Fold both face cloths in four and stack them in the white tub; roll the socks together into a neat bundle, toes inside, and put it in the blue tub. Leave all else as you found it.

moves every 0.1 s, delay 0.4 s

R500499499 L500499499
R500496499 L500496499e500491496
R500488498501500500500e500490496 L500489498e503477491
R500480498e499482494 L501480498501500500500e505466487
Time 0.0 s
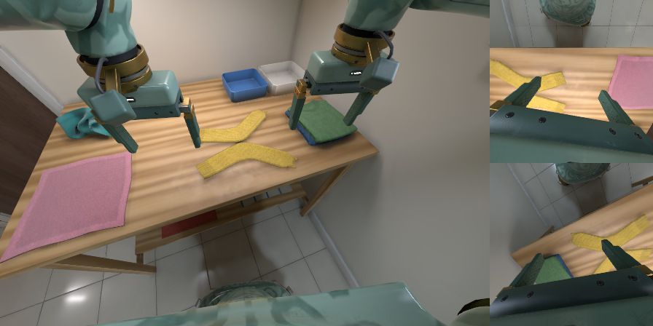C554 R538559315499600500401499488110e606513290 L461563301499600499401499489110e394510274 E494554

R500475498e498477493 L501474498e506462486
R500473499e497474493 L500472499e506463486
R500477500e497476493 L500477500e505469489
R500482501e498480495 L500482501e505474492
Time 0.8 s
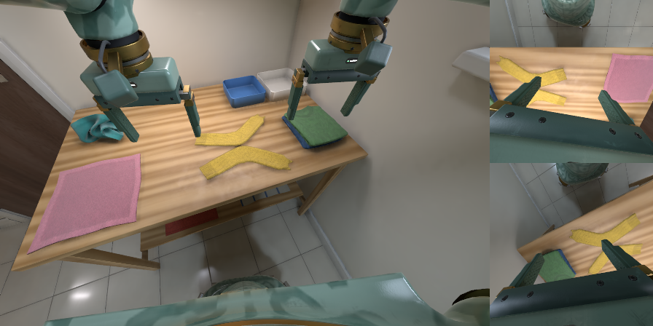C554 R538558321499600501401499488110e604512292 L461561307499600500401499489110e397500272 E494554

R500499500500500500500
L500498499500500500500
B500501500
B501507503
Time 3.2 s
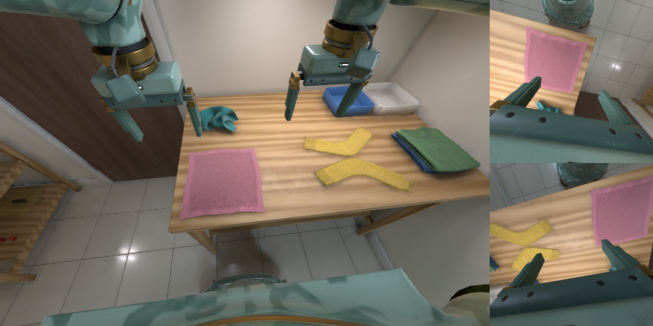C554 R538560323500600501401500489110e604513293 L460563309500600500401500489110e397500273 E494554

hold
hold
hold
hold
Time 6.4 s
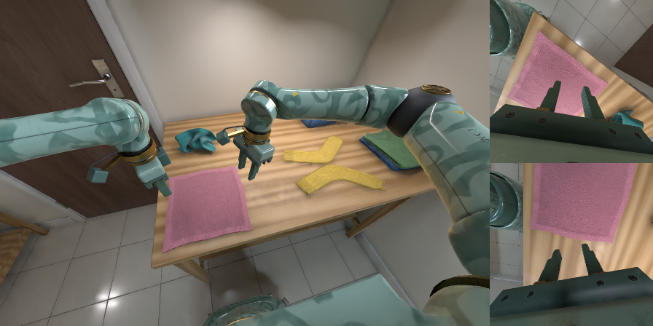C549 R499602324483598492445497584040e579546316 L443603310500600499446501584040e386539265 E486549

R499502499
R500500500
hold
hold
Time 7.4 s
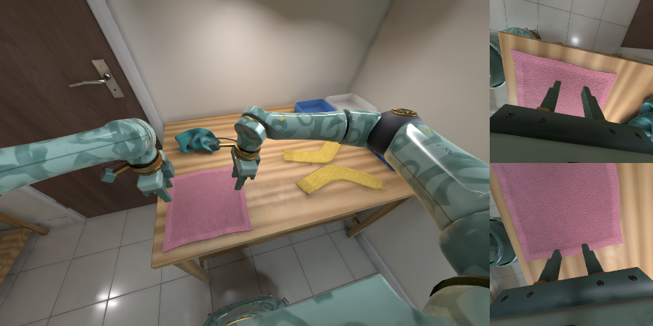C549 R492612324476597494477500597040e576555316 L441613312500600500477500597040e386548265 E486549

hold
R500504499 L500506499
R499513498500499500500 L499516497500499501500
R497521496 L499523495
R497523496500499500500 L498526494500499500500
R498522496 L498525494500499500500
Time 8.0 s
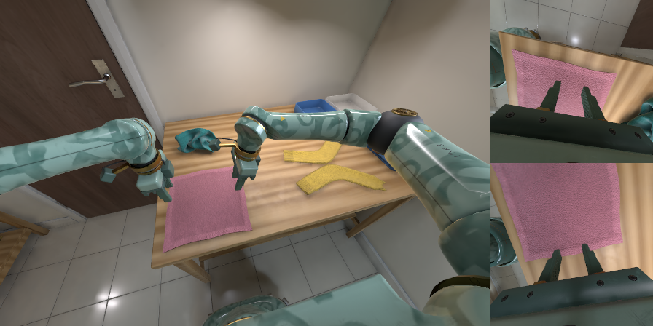C549 R492612324476597495477500597040e576556315 L441613312500600500477500597040e386548265 E486549

R498519496500499500500 L498523495500499500500
R498515497 L499517496500499500500
R499508499 L499508498
R500504499 L500503500
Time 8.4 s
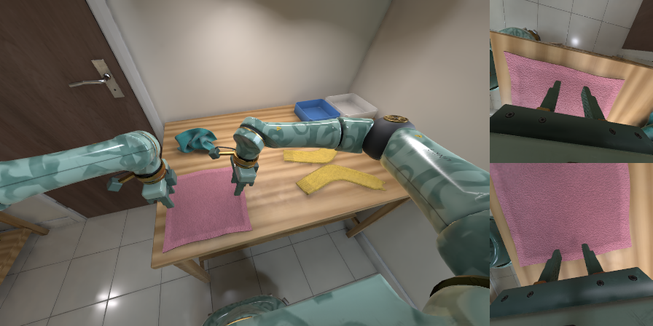C549 R491621323477597494475500597040e574561315 L441623310500600500476500597040e386554263 E486549

R501502499 L501502500
R501502499 L501502500
hold
hold
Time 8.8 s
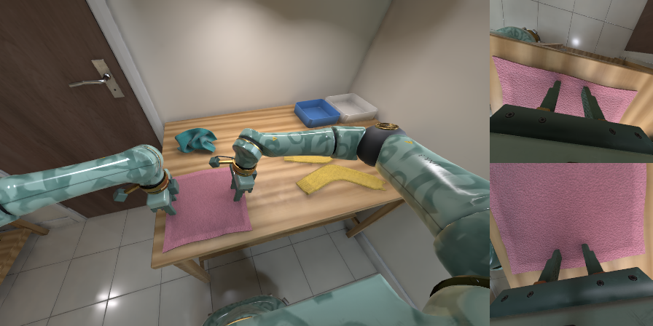C549 R490627322477597494475500597040e573563314 L440629309500600500475500597040e386557263 E486549

R500502499500500500490 L500501500500500500490
R500502499500500500490 L500501500500500500490
R501502499499500500490 L500501500500500500490
R501502499499500500490 L500502499500500500490
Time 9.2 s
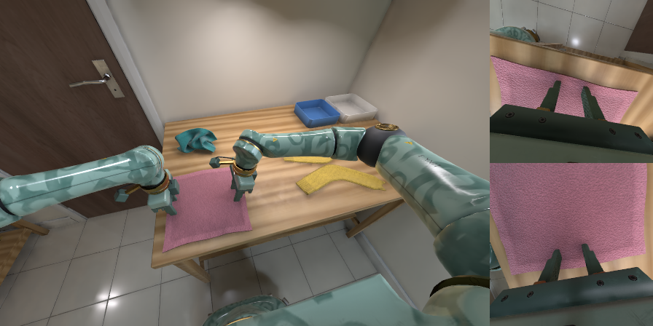C549 R490627322476597494475500597040e574563314 L440630309500600500475500597040e387557263 E486549

R500503500500500500490 L500502499500500500490
R500502500500500499490 L500502499500500500490
R501502500500500499494 L500502500500500500491
R500503500500500500494 L500503500500500500494
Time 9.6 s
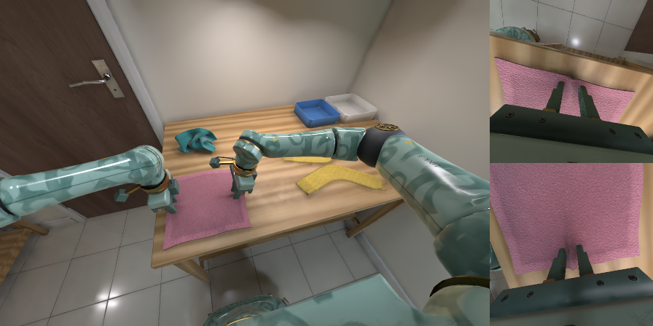C549 R490627322476597494475500597021e574563314 L440630309500600500475500597020e387557263 E486549

R500502500 L500503500500500500495
L500502500
hold
R501502500499500500490
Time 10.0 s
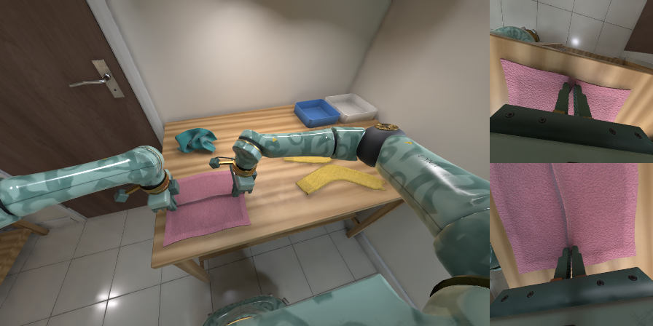C549 R490627322476597494475500597005e573563314 L440630309499600500475500597005e386558263 E486549

L500503500499500500490
hold
R500503500 L500502500500500500500
hold
hold
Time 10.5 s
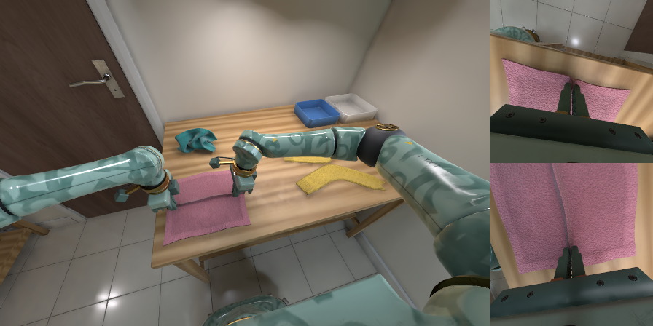C549 R490627322476597494475500597004e574563314 L440630309500600500475500597005e387557263 E486549

hold
R501502500 L500503500
hold
hold
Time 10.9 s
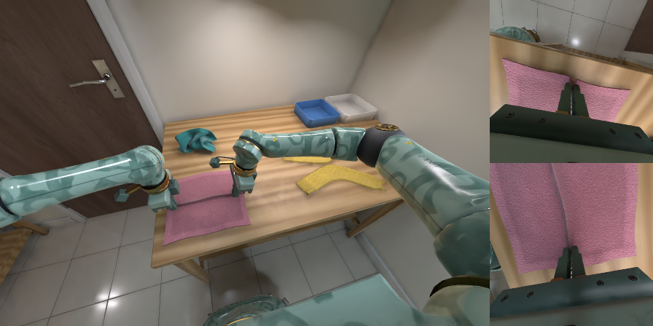C549 R490627322476597494475500597004e573563314 L440630309499600500475500597004e387557263 E486549

hold
R504490508502500500500 L504490507502500500500
R508477517505500500500 L508477516504500501500
R512463525507500501500 L512462524507500502500
R515454529508500502500 L514454528508500502500
R517451532508500502500 L516450532509500502500
R518453536509500502500 L518452536510500502500
R521460543510500502500 L520459542511500503500
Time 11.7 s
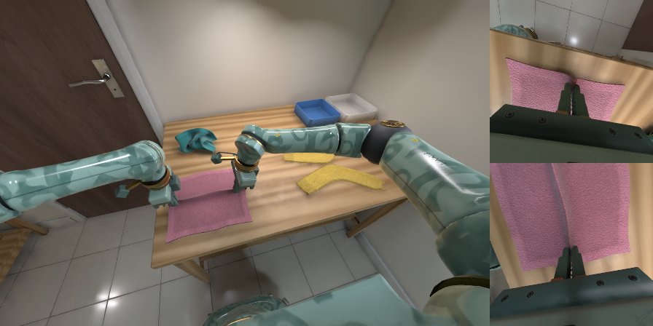C549 R492620327476597498475495597004e577557315 L443623314499600504475496597004e389553266 E486549

R523467549512500503500 L523467547512500503500
R525472553513500503500 L525472552513500503500
R525475553513501503500 L525474553514500504500
R524480547513501503500 L524479548514500504500
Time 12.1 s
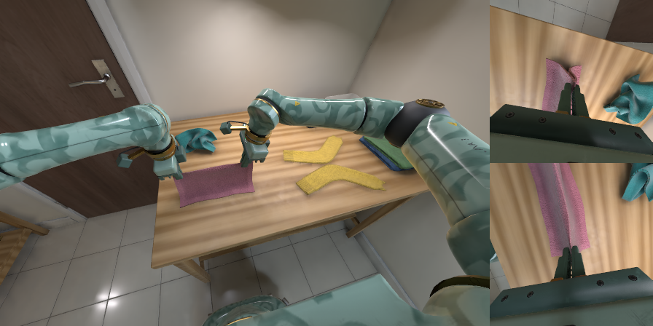C549 R499602339473596509475484596004e583549315 L449605327496599515475484595004e394544272 E486549

R523487536513500503500 L522487537514501503500
R519505509511500502500 L519505511511501502500
R515522482508500502500 L515522483508500502500
R513529461505500501500 L512531461505500502500
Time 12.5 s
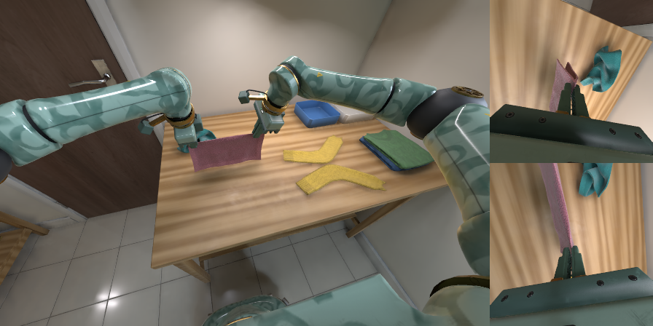C549 R510588364468591527477465591004e591543312 L460591351491594534476465590004e414539283 E486549

R513529450502500501500 L512531450503500501500
R513528446 L513529447
R513529447 L512530448
R511532454 L510533454
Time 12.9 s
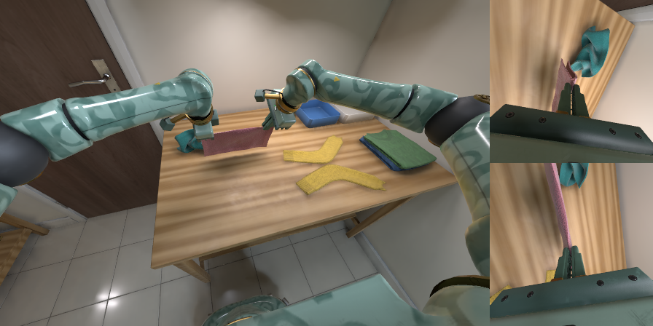C549 R517591367466585539478452585004e598546308 L467593354488588546478452585004e416541284 E486549

R509534462 L508536462
R507533472 L506534473
R505530480 L505531481499500500500
R504527485 L504527486
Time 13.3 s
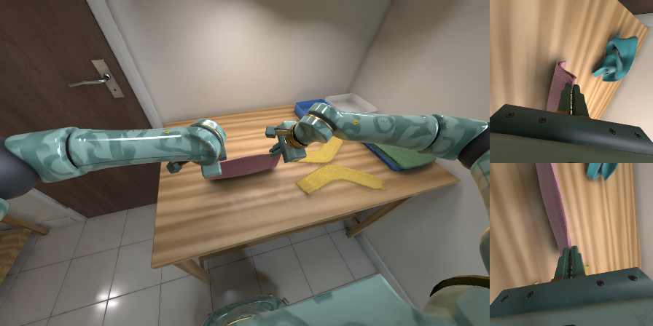C549 R524605343465584541479450584004e612553297 L474608330488586549479449583004e412548282 E486549

R503523488 L502524489
R502513493 L501514493
R501504498
R500500500
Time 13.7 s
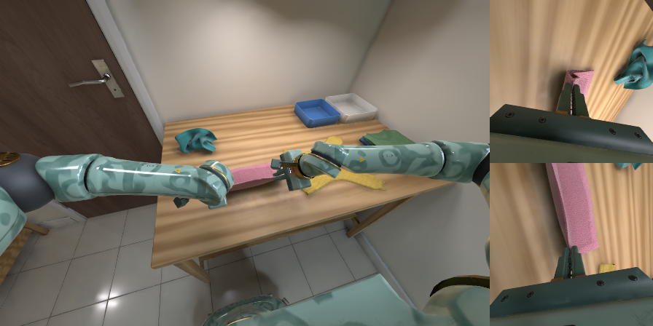C549 R526618333465584541479451584004e614557293 L476620320488587549478450584004e413554282 E486549

hold
hold
R500499500501500500500
R500499500501500500540 L500500500500500500526
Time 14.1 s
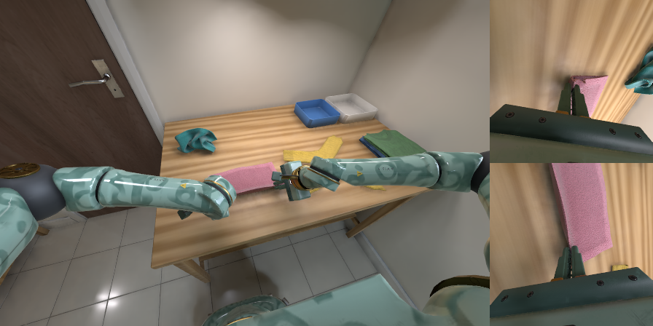C549 R527624330465584541479451584004e614560292 L477627317488587548478450584004e414559281 E486549

R500500500500500500540
R500500500500500500534
hold
hold
hold
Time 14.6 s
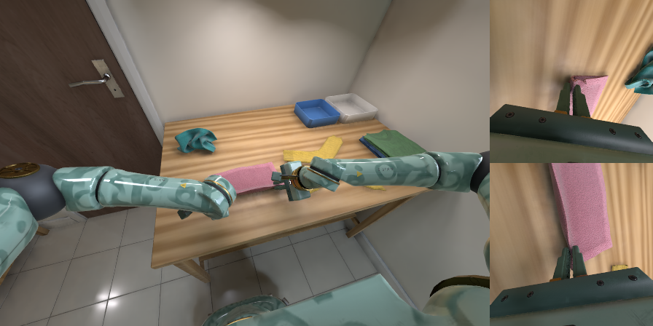C549 R527624330465584541479450584036e614560292 L477627317488587548478450584030e414559281 E486549

R502498493495500499500 L500493497497500499500
R502485490490500498500 L501480493492500498500
R493475494488507499500 L492472490490500498500
R480477500488517500500 L476471487492500498500
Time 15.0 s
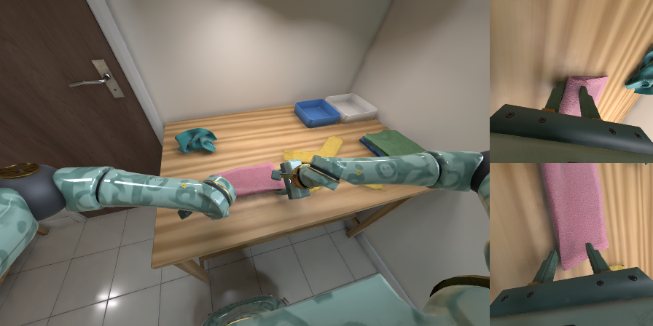C549 R527623331465583542479449583054e615560292 L477627317488587548478450584030e414559281 E486549

R469482507490526501500e463500533 L461473486
R462486511492531502500e453502535 L453474487
R461488512493534502500 L450476487
R461488512493534502500 L450476486
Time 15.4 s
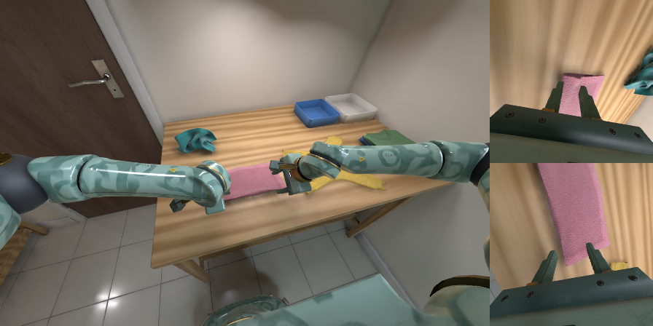C549 R525617329469589533485461591056e613557294 L474619314490592539477460589030e411553281 E486549

R461491509494533502500e446495524 L449477486498500500500
R462493505494531502500e448487520 L447478485495500500500
R465497500495529502500e451484515 L445479484492500499500
R467500496495527502500e454488510 L444480482490500498500
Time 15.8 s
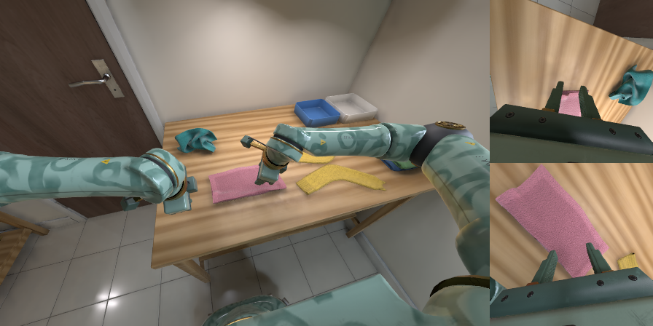C549 R507610334483593532536475590056e589558311 L452606308491592537477462590030e388543267 E486549

R468503493495525502500e456493505 L443480481488499497500
R468504492495524502500e458496502 L442481481487499497500
R469504491496524502500 L444481482487500497500
R470504492496523502500 L447482483487500497500
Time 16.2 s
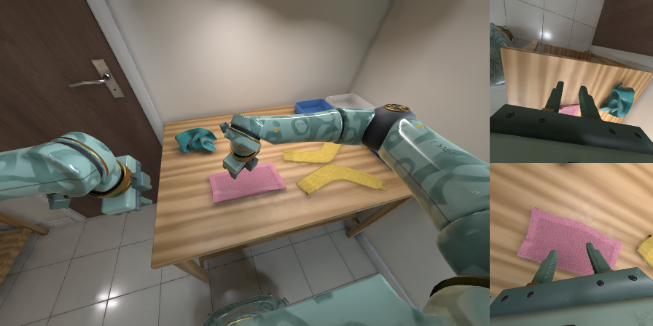C549 R491609334494596528572484568056e567552318 L429597301493596527477472593030e372538246 E486549

R474503493496519501500e468500496 L454485485489500498500
R481502494497514501500e476496497 L465488489492500499500
R488500497499509501500e486498498 L478492493495500500500
R495500499e495500499 L491497496
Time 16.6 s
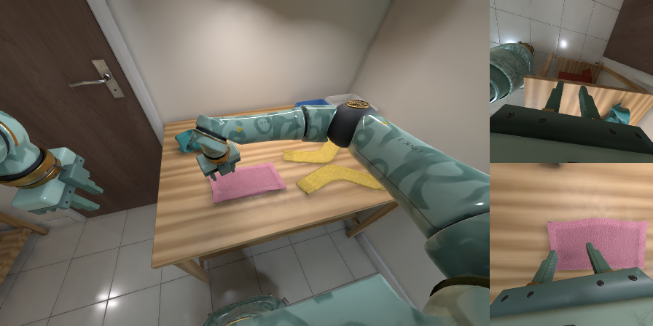C549 R478611331501598522592491539056e549553317 L405589293499600509475491596030e366535228 E486549

L498499499499500500500
hold
L500500499
R501507499
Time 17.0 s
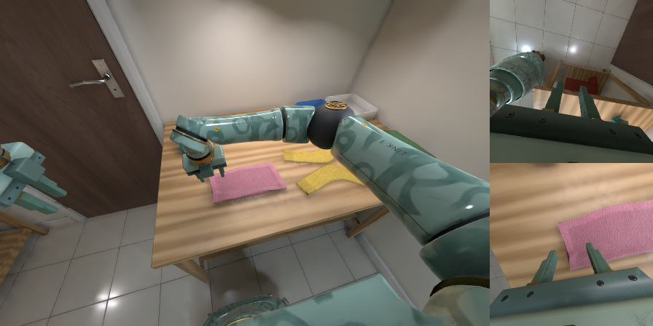C549 R472612329503598519597492525056e542552316 L395586290500600501475499597030e365535223 E486549

R502521497500501501500
R503530496
R503531496
R503524497500501500500
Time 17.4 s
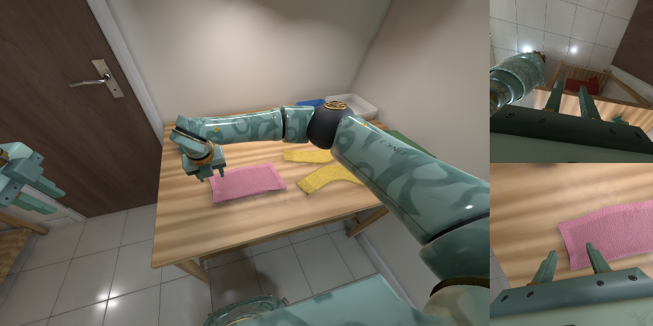C549 R472612329503598519597492525056e542552316 L395586290500600500475500597030e365535223 E486549

R501513498
R500505499
R500503499
hold
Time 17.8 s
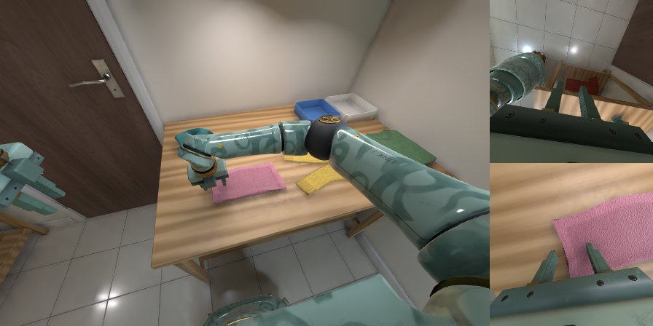C549 R473625328503598519597493523056e543560315 L395586290500600500475500597030e365535223 E486549

R500501500
hold
hold
hold
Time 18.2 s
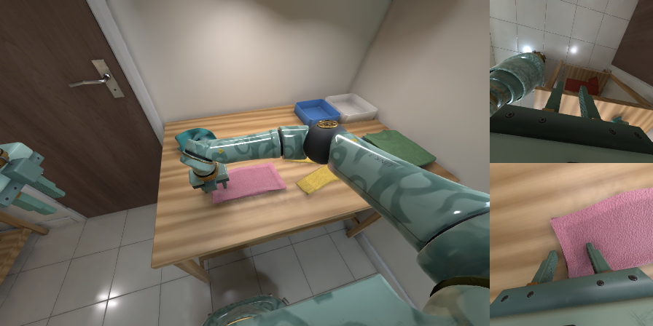C549 R473627328503598519597493523056e543561314 L394586290500600500475500597030e365535223 E486549

R500501500
R500502500
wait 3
R500502499500500501460
R500502499500500501460
R501502500500500500460
R500503500500500500490
R500503500500500500493
R500503500500500500493
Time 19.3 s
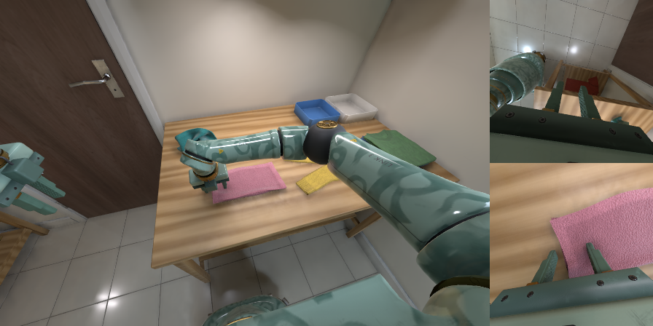C549 R473627328502598519597493523035e543561314 L394586290500600500475500597030e365535223 E486549

R500504499499500500495
R500504499499500500495
R501503499
hold
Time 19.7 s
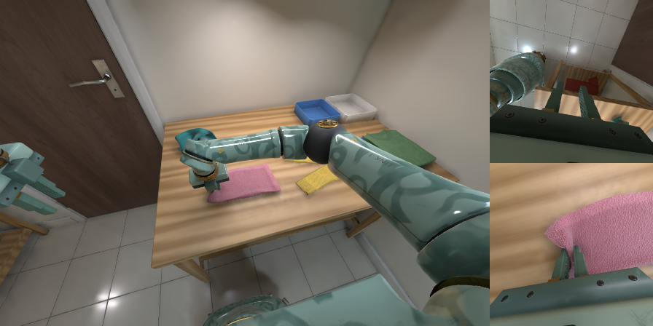C549 R473627328503598519597493523009e542561315 L394586290500600500475500597030e365535223 E486549

hold
hold
hold
hold
R508489502499500501500
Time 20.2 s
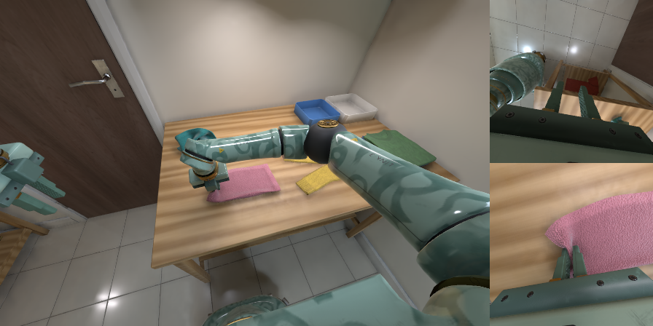C549 R473626328502598519597493523007e543561315 L394586290500600500475500597030e365535223 E486549

R516477504499500502500
R525469506499500503500
R530465506498500505500
R535468508497500509500
R539475509496500513500
R540485508496500516500
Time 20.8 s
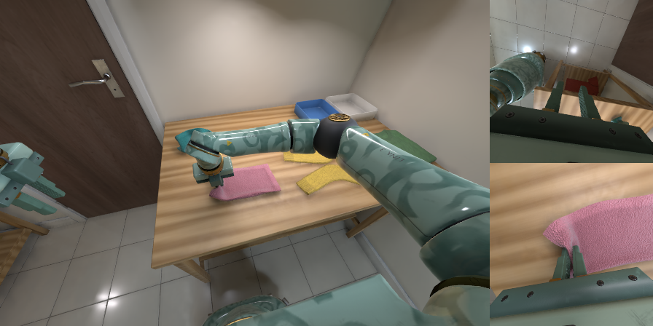C549 R479618329499598518597497523007e551557317 L395586290500600500475500597030e365535223 E486549

R538494508496500517500
R534503507496500517500
R531510507495500517500
R528514506495500517500
